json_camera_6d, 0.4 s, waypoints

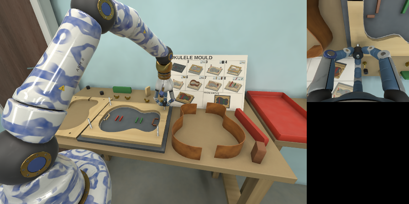R 60 3 756, 6 80 60, -75 -36 55, 19, tips 0 -19 146, 16 9 146, -13 8 146. Base. Camera 463, -4 -86 -51
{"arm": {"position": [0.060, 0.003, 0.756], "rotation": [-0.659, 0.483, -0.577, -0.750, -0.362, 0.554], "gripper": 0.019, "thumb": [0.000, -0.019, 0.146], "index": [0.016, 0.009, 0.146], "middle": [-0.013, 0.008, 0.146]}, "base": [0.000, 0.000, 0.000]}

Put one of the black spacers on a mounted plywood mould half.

{"arm": {"position": [0.060, 0.012, 0.761], "rotation": [-0.659, 0.483, -0.577, -0.750, -0.362, 0.554], "gripper": 0.004, "thumb": [0.000, -0.008, 0.141], "index": [0.000, -0.001, 0.137], "middle": [0.001, 0.001, 0.139]}, "base": [0.000, 0.000, 0.000]}
